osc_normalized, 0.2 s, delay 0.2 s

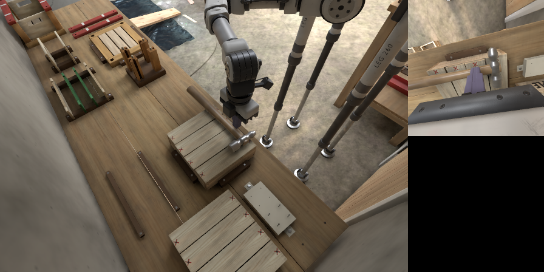R 636 29 107, 0 0 -100, -1 100 0, 0. Base. Camera 932 329 686, -27 -47 -84, -81 59 -7

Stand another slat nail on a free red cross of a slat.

[0.000, 0.000, 0.000, 0.000, 0.000, 0.000, 0.99, 0.000, 0.000, 0.000]
